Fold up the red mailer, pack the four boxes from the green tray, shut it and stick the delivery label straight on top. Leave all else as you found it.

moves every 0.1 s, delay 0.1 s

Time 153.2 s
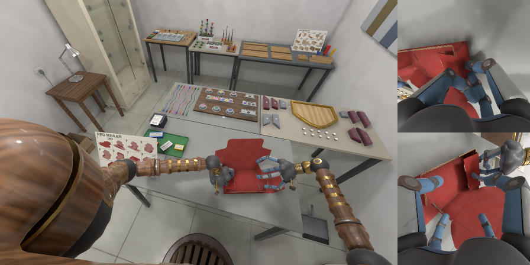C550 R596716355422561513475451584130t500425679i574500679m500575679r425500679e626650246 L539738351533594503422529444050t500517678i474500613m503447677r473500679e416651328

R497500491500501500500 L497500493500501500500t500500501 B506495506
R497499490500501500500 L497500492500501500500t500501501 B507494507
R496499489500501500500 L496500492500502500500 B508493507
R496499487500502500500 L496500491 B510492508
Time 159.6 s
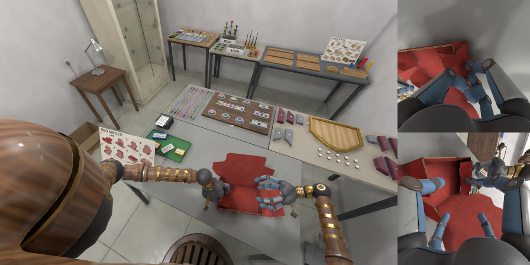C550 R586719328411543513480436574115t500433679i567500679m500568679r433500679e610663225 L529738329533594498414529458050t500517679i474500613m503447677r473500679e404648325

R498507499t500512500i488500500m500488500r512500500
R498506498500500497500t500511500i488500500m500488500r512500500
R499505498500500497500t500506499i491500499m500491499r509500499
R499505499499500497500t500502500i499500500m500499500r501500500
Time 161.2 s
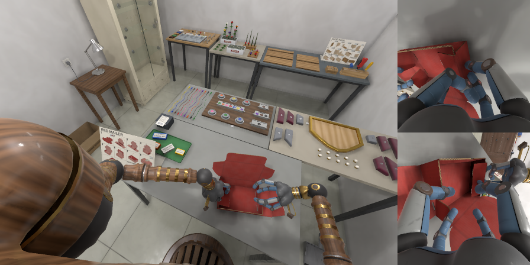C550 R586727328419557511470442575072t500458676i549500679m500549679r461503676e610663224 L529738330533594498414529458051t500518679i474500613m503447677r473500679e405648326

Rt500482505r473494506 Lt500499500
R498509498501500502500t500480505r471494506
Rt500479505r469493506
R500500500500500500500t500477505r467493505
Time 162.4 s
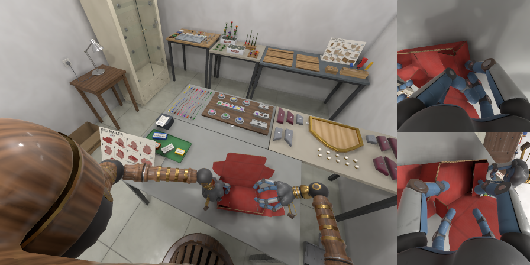C550 R586726328420559513468441575075t500448678i542500677m500542677r457501677e609663223 L529738330533594498414529458050t500517678i474500613m503448677r473500679e404648326

Rt500509498i493500498m500493498r508499497 Lt500500501
Rt500491504i518500506m500518506r484500505 Lt500499501
R498501499500501504500t500490504 Lt500499501
R496505500499501508500i515500504r483500505
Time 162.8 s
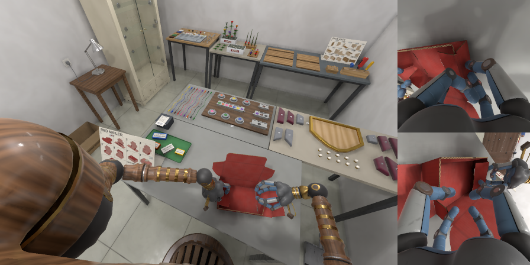C550 R586726327419557513470441575064t500457677i540500677m500540677r463500675e609663223 L529738329533594498414529458050t500517679i474500613m503448677r473500679e404648325

R495508500499501507500t500492502r484499504 Lt500499500
R496510499500500502500t500489503r480498505 Lt500499499
R497510498500500500500t500486503r481497504
R497511497500501499500t500483504r478496505 Lt500500498
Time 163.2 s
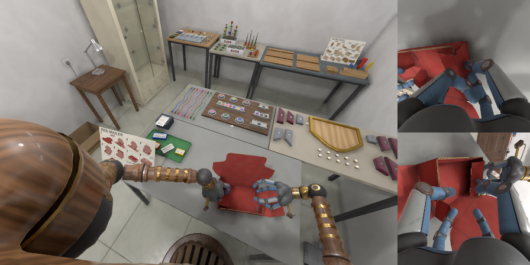C550 R586727328416553512473440575070t500460676i549500679m500550679r461503676e610663225 L529738330533594498414529458049t500517679i474500613m503448677r473500679e404648326

R497512497500501499500t500481504r476495505 Lt500501498
R497512497500501500500t500479505r473494506 L501500500
R497513497501501501500t500477505r470493506 Lt500501500
R497513497502501502500t500475505r468492506 Lt500500501
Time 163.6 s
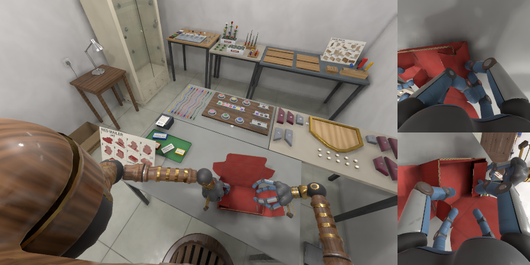C550 R586727328418557511470442576070t500460676i549500679m500550679r462503675e611663225 L529738330533594498414529458050t500518677i474500613m503448677r473500679e405648326

R497513497t500472505r465492506
R497513497502502503500t500470505r463492506 Lt500499501
Rt500469505r460492506 Lt500499502
R500501500500500500500t500468505r458493506
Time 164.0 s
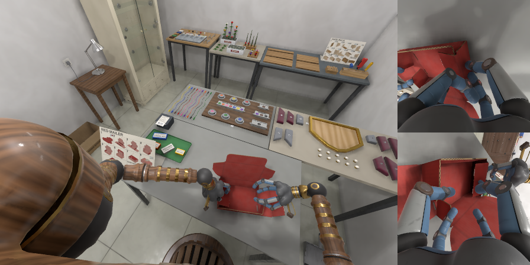C550 R587727328419558511469442575072t500458676i549500679m500550679r461500675e611663225 L529738330533594498414529458050t500517679i474500613m503448677r473500679e405648326

R499501500t500468505r456494506 Lt500499501
Rt500480502r457497505
Rt500496500 Lt500500499
Rt500504500r474497501 Lr501499501
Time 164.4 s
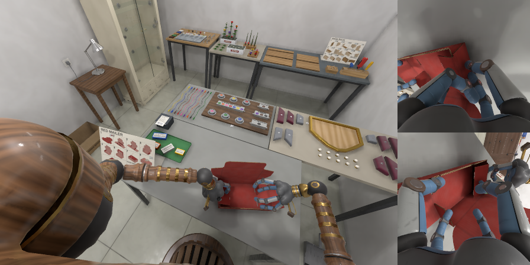C550 R586726328420559510468443575102t500428682i549500679m500550679r442498680e610663224 L529738330533594498414529458049t500517680i474500613m503448677r472501679e404648326

Rt500508500r476498501 L499500499
Rt500512499r479498501 Lr502498501
Rt500513499r481498501 Lr503498499
Rt500512498r483498501 Lr503499498
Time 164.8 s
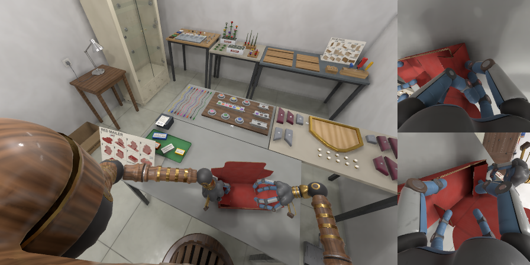C550 R586726328419558512469442575092t500438681i549500679m500550679r441499681e610663224 L529738330533594498414529458049t500517679i474500613m503447677r473500680e404648326

Rt500510498r487497501 Lr501499498
R498504499499500502500r489496501 Lr499499499
R496507498499501504500r491496501 L499500499r498500499
R495509497499501505500r492495501 Lr497500500
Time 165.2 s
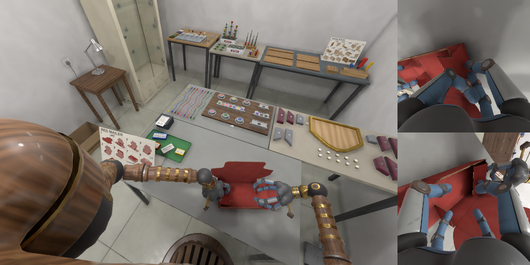C550 R586727328419557512470441575080t500450679i549500679m500550679r441502681e609663224 L529738330533594498414529458050t500517679i474500613m503447677r473499678e404648326

R496508497499501502500t500499500r493493501 L499500499r498500500
R496508498t500496501r494494501 L499500499r500500501
Rt500495502r494495501
Rt500493502r495496501
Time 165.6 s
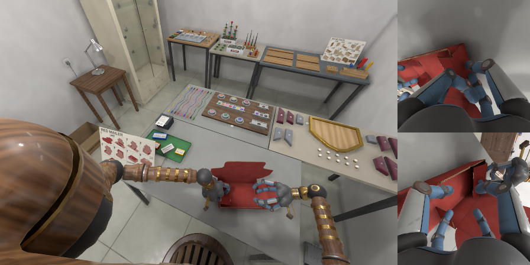C550 R586728327418556512471442576075t500455677i549500679m500550679r444499680e609664224 L529738330533594498414529458050t500517679i474500613m503447677r471499679e404648326

Rt500492502r496497500
R500500500500500500500t500492502r497497500
Rt500491502r498498500
R499500499r499499500
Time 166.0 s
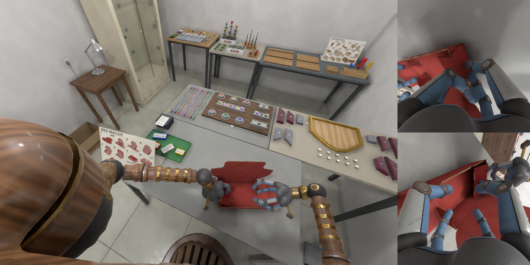C550 R586728327419558511470444577080t500450679i549500679m500550679r445497680e609663224 L529738330533594498414529458050t500517679i474500613m503447677r472499679e404648326

Rr500501500
Rt500498500r501501500
Rt500499500r501501500
Rt500500501r503501500
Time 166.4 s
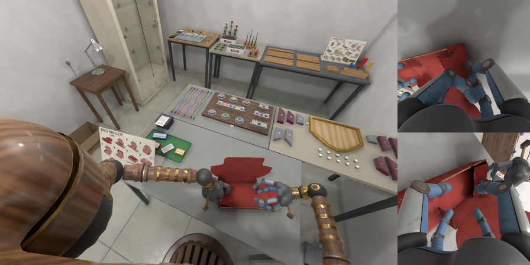C550 R586728327419557512471443577083t500447679i549500679m500550679r446498680e609663223 L529738329533594498414529458050t500517679i474500613m503447677r472499679e404648326

Rt500501500r504502499
hold
Rt500501499
R498501498
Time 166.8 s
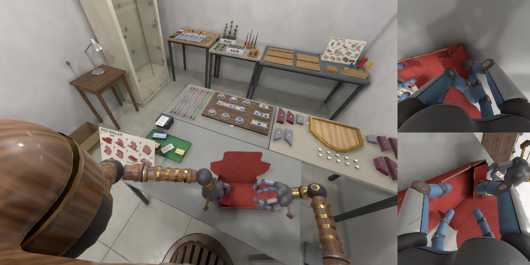C550 R586728327419557512471443577081t500449679i549500679m500550679r450500679e609663223 L528738329533594498414529458050t500517679i474500613m503447677r472499679e404648325

R497502498502500501500t500501500
R496503499503500501500 L500499499
R497503499503500501500
R498502498
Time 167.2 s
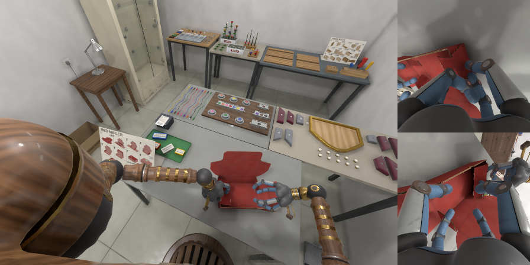C550 R585729327418556513471441575079t500451679i549500679m500550679r450500679e607664223 L529738329533594498414529458050t500517679i474500613m503447677r472499679e404648326

R499501498501500501500
Rt500499500
hold
R499500499501500500500
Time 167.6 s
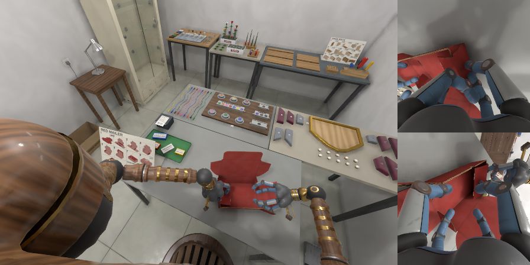C550 R585729327418555513471439574079t500451679i549500679m500550679r450500679e607664223 L529738329533594498414529458049t500517679i474500613m503448677r472499679e404648325

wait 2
R504487502498501501500t500498500
R508476504494503501500
R513483505490505501500t500500501
R517497506486507501500t500501500
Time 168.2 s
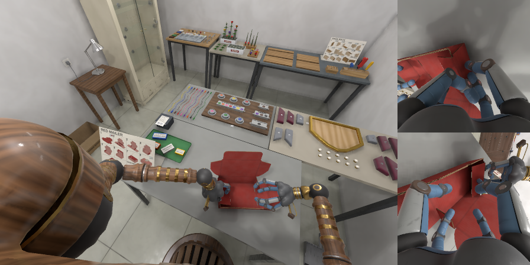C550 R588723328418555512474444579081t500449679i549500679m500550679r450500679e611662224 L529738329533594498414529458049t500517679i474500613m503448677r472499679e404648325

R518503506484508501500
R517505506484508502500
R518505506485508502500
R518505505485508501500e518486519 Lr501501500
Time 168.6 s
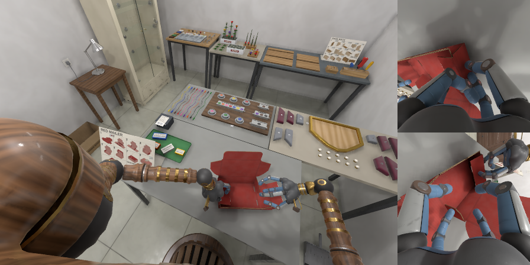C550 R596725331417556508485465592080t500450679i549500679m500550679r450500679e618658232 L529738329533594498414529458049t500517679i474500613m503448677r472500679e404648325

R518504505484508500500
R518504505484508500500
R516504506486507501500
R513503505488506501500
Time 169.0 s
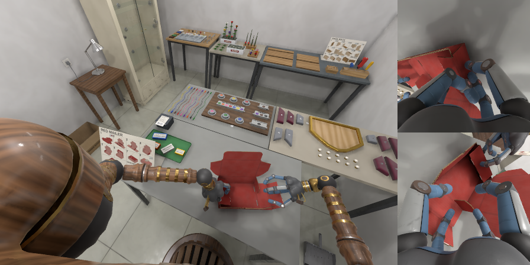C550 R604728333417556504497488599080t500450679i549500679m500550679r450500679e624652241 L529738329533594498414529458049t500517679i474500613m503448677r473500679e404648325

R509502503492504500500
R504501501495503499500
R501500499
hold
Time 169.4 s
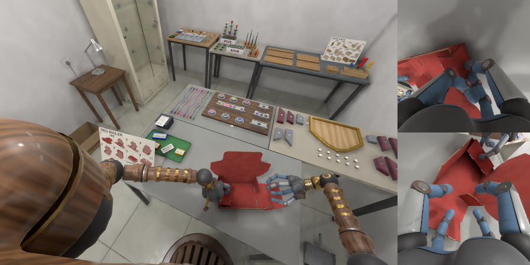C550 R608729335417556502503500600080t500450679i549500679m500550679r450500679e626650244 L528738329533594498414529458049t500517679i474500613m503448677r473501679e404648325

R499499499
hold
hold
hold
Rt500478501i495500500m500515502r506500501
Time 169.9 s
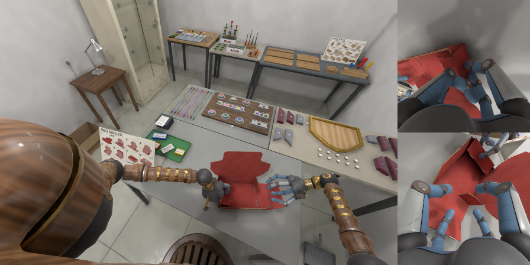C550 R608729335417556503503500600080t500450679i549500679m500550679r450500679e626650244 L529738329533594498414529458049t500517679i474500613m503448677r473501679e404648325

Rt500476502r506500502
Rt500476501m500515502r514500496
Rt500476498m500515500r514500495
Rt500477497m500516500r514500495
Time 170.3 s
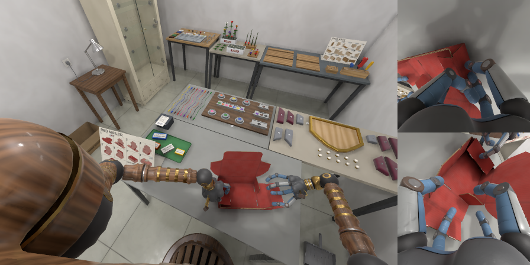C550 R608729335417556503503500600128t500420680i545500679m500568681r463500676e626650244 L529738329533594498414529458049t500517679i474500613m503448677r473501679e404648325

Rt500482497m500516499r514500494
Rt500489499m500516499r513500494
Rt500492499m500516498r513500493
Rt500493500m500516498r513500493
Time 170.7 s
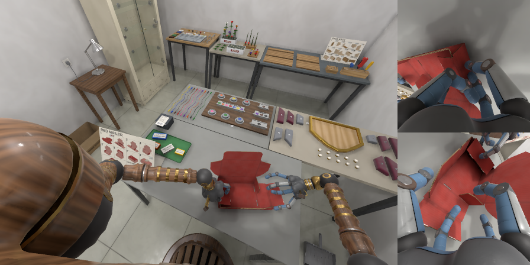C550 R608729335417556503503500600169t500400678i545500679m500588680r479500670e626650244 L529738329533594498414529458049t500517679i474500613m503448677r473501679e404648325

Rt500493499m500515497r512500492
Rt500494499m500512497r512500491
Rt500493499m500510498r511500491
Rt500494499m500507499r511500491
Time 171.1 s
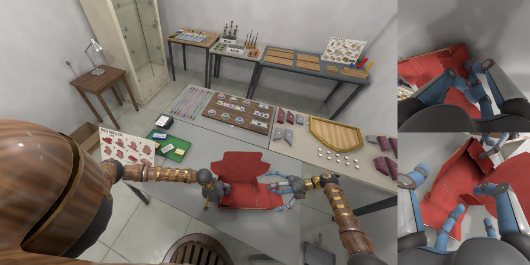C550 R608729335417556503503500600191t500392677i545500679m500603678r492500661e626650244 L529738329533594498414529458049t500517679i474500613m503448677r473501679e404648325

Rt500494499m500505499r510500490
R498499498t500493498m500505499r510500490
R498500498t500493498m500505499r509500489
R497500499t500493498m500505499r509500489
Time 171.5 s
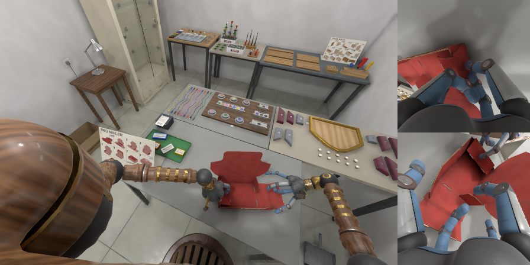C550 R608729335417556503503500600195t500383675i545500679m500610676r504500649e625650244 L529738329533594498414529458049t500517679i474500613m503448677r473501679e404648325

R496501500t500494498m500505499r508500489
R494502499t500493497m500505499r507500489
R491504499t500493497m500505499r507500489
R488506499r506500488
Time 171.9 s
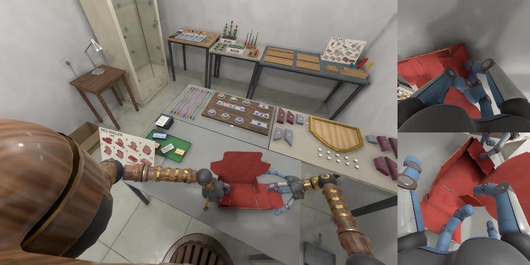C550 R605730335417556503503500600195t500373671i545500679m500618675r515500633e624651244 L529738329533594498414529458049t500517679i474500613m503448677r473501679e404648325

R485508500r506500488
R483510500r505500489
R482511500r505500491
R481511499r505500492
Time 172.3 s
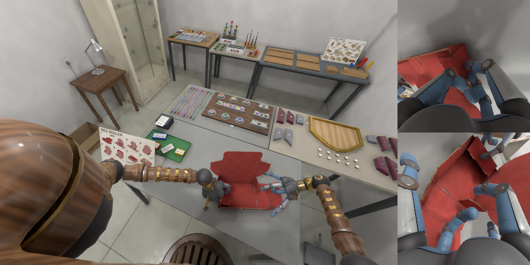C550 R599735335417556503503500600195t500371670i545500679m500619675r522500620e621654244 L529738329533594498414529458049t500517679i474500613m503448677r473501679e404648325

R482511499r504500494e495503502
R485509500r502500496
R488507499
R490505499
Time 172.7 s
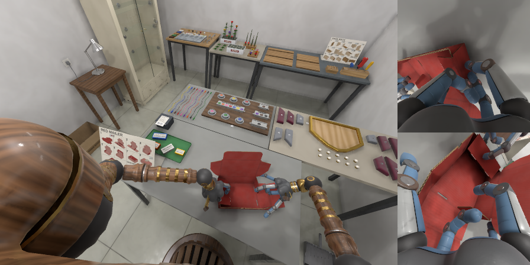C550 R593739335417556503503500600195t500371670i545500679m500619675r525500614e619655244 L529738329533594498414529458049t500517679i474500613m503448677r473501679e404648325

R493503499
R496501500
R498500500
hold
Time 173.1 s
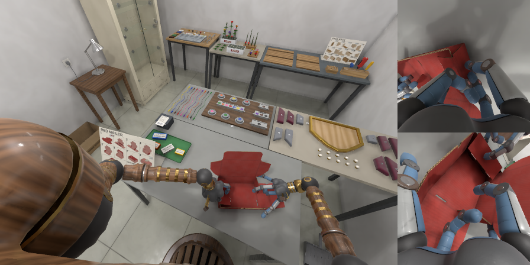C550 R590741335417556503503500600195t500371670i545500679m500619675r525500614e617656244 L529738329533594498414529458049t500517679i474500613m503448677r473501679e404648325

L499500499
hold
Rt500514507m500492503
Rt500512505m500491503
Rt500512504m500492503
Rt500511502m500493501
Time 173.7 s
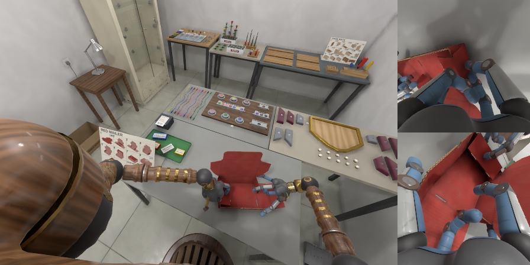C550 R590741335417556503503500600195t500382676i545500679m500612677r525500614e617657244 L529738329533594498414529458049t500517679i474500613m503447677r473501679e404648325

Rt500514503m500494501
Rt500516502m500494501
Rt500517502m500494501
R499499499t500518501m500492501
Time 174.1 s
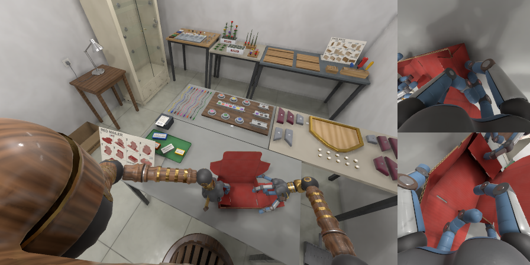C550 R590741335417556503503500600188t500399678i545500679m500606678r525500614e617656244 L529738329533594498414529458049t500517679i474500613m503447677r473501679e404648325

Rt500518500
Rt500512500
Rt500502501 Lr500499500
Rt500498502 Lr499498500
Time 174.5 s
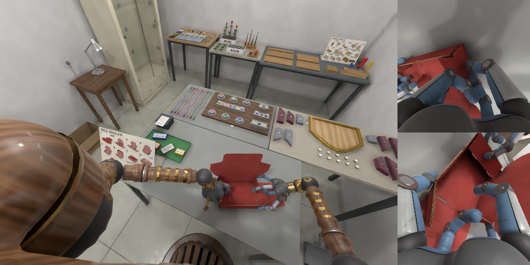C550 R590741335417556503503500600170t500413678i545500679m500603678r525500614e617657244 L528738329533594498414529458049t500517679i474500613m503448677r473501679e404648325

Rt500497501 Lr499497500
Lr499496500
Lr500496500
hold
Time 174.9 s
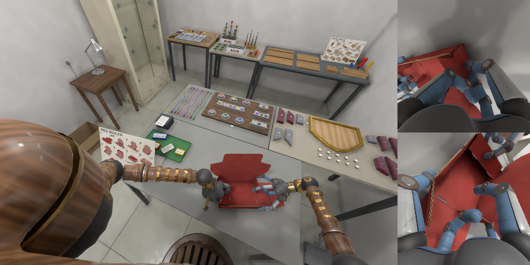C550 R590741335417556503503500600175t500408679i545500679m500603678r525500614e617656244 L528738329533594498414529458049t500517679i474500613m503448677r472500679e404648325

hold
hold
R498499497500501500500
R498499495500502500500 L500500500500501500500r501501500
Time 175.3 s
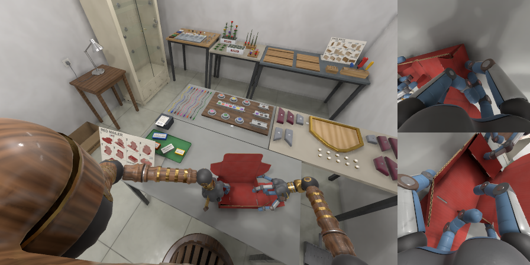C550 R590741335417556503504500600175t500408679i545500679m500603678r525500614e617657243 L528738329533594498414529457049t500517679i474500613m503448677r472499679e404648325

R499499492500503500500 L500500500500503500500r502501500
R499500489500504500500 L500500500500503500500r503502499
R498500486500505500500 L500500500500503500500
R498499484500506500500 L500500501500504500500r503499499
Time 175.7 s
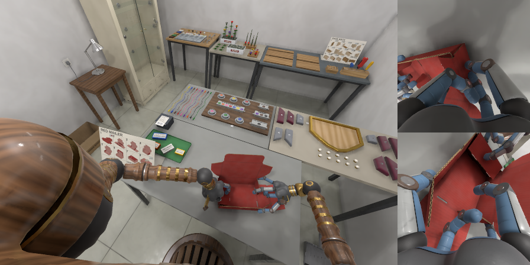C550 R590741331418556508510500600176t500408679i545500679m500603678r525500614e613660235 L529738329533594496413529461049t500517679i474500613m503448677r473502679e404647327

R498499484500506500500 L500500501500504500500r502497499
R497499485500506501500 L500500500500504500500r500495500
R497499487500505501500 L500500500500504500500r498493500
R497500489500504500500e490505486 L501500500500504500500r497492500
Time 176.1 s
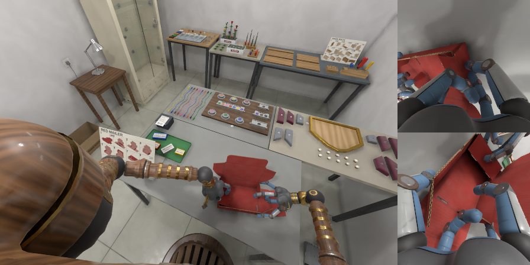C550 R590740325419556517520499598176t500408679i545500679m499603678r525500614e605665225 L529739330532595494410529467049t500517679i474500613m503448677r474500678e405646330

R497500491499503500500 Lr496492501
R498499493499502500500 L500500499500502500500
R498499495500501500500 Lr498495501
L500500500r501498501
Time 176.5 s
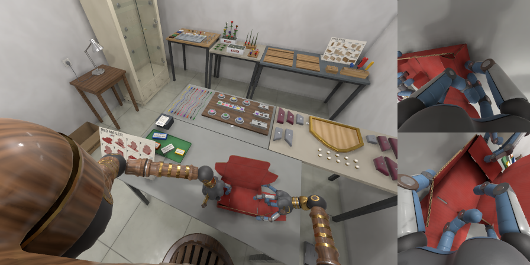C550 R589740323420556520524500597176t500408679i545500679m499603678r525500614e601667220 L529739330532595493409528469049t500517679i474500613m503448677r470497679e406645331

R498499498500500500500 Lr503502501
Lr505504500
Lr507506498
Lr507505496
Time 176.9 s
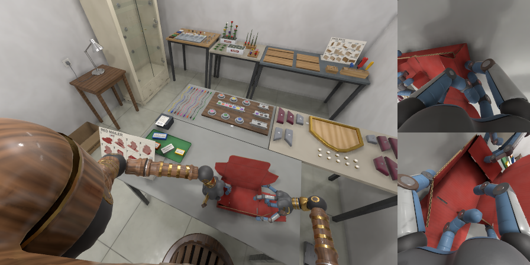C550 R589740322420556520524500597176t500408679i545500679m499603678r525500614e601667220 L529739330532595493409528469049t500517679i474500613m503448677r474502680e406645331

Lt500501499r502503497
Rt500496499m501491501 Lr498498499
Rt500491499m501489502 Lr496496501
Rt500491499 Lr496496502
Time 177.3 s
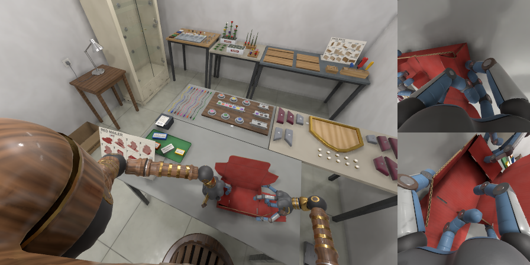C550 R589740322420556520524500597178t500402678i545500679m499600678r525500614e601667220 L529739330532595493409528469051t500518679i474500613m503448677r475503677e406645331

Rt500494500 Lt500498500r495495503
Rt500499501 Lt500497500r494493503
Rt500506502
hold
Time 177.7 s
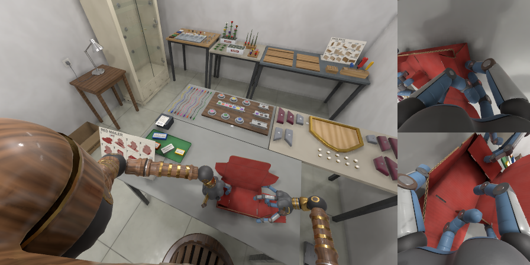C550 R589740322420556520524500597182t500396678i545500679m499598679r525500614e601667220 L529739330532595493409528469049t500517679i474500613m503448677r470498680e406645331

hold
hold
hold
Rt500517500m502489501
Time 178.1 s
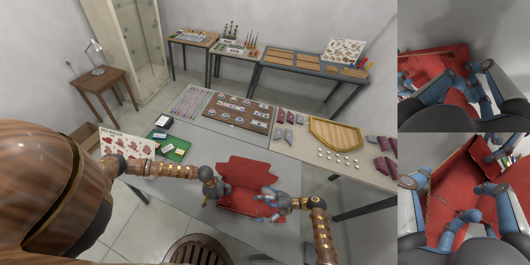C550 R589740322420556520524500597179t500399679i545500679m499598679r525500614e601667220 L529739330532595493409528469049t500516679i474500613m503448677r469498681e406645331

hold
Rt500512500m502488502
Rt500504500m501488502
hold
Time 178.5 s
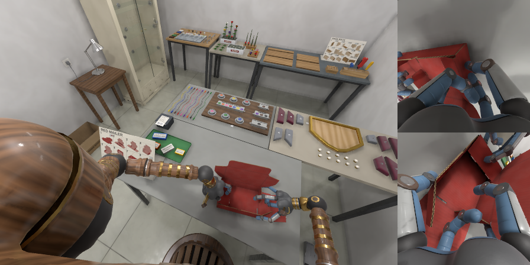C550 R589740322420556520524500597162t500411679i545500679m500593679r525500614e601667220 L529739330532595493409528469049t500516679i474500613m503448677r469497681e406645331

hold
hold
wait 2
L502500502500502500500
L503500504500503500500
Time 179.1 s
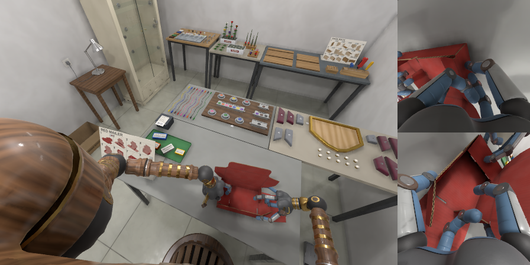C550 R589740322420556520524499597162t500411678i545500679m499592679r525500614e601667220 L529739330532595493409528469049t500516679i474500613m503448677r469497681e406645331

L502500503
R498500499 L501501501500500500500
L501501500498493503500
L501501500497486506500
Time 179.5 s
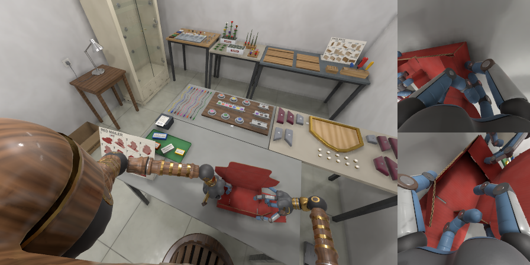C550 R589740322420556521525499597162t500411678i545500679m499592679r525500614e601667220 L530739332531595492409527470048t500516679i474500613m503448677r469498681e408645332

L501501501497483507500
L500502501497483506500t500502500r504505498
L499502501496482504500r504505498
L498502501496482502500t500502499
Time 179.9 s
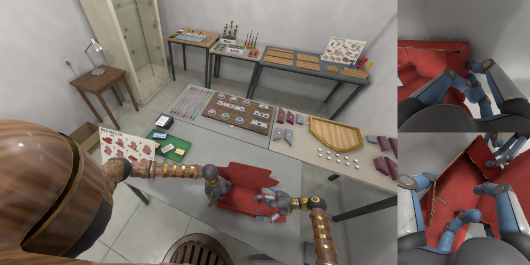C550 R589740322420556521525499597162t500411678i545500679m499592679r525500614e601667220 L530740333524597494417517447050t500518679i474500613m504448677r470498680e411651326

L498501500496483501500t500500499
L498501501497484501500t500499499
L498501501497485501500t500496500
L499501501497487501500
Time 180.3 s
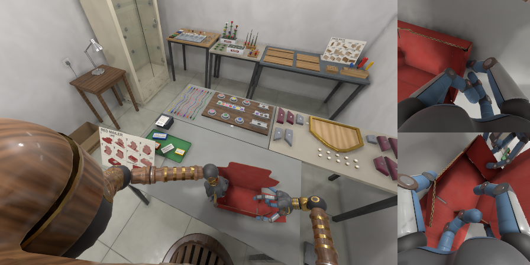C550 R589740322420556520524499597162t500411678i545500679m499592679r525500614e601667220 L529740333523597494433512427052t500519679i474500613m505448677r472500679e411655319

L499502501497488501500
L499503501498489501500
L499504501499493500500t500499499
L500506500500497500500
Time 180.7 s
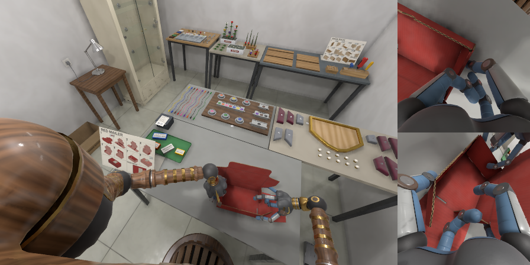C550 R589740323420556521524499597162t500411678i545500679m499592679r525500614e601667220 L529741334523597494446507416050t500518679i474500613m509448677r472500679e412657316

L500508500
L500510500501499502500t500498499
L501509499501499505500
L501507498501498506500
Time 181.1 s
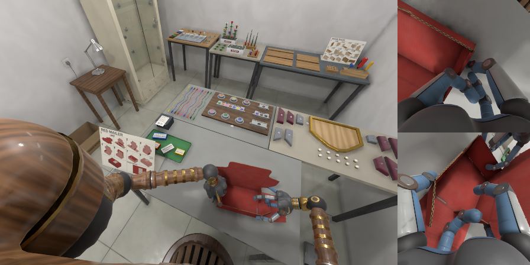C550 R589740323420556521524499597162t500411678i545500679m499592679r525500614e601667220 L529743334521598495446507416050t500517678i474500613m511447676r472500679e414658316

L501506498502498507500
L502506499502499509500t500501502
L502507499502499510500t500502502i502499505
L502507499502499510500t500503503i504498510
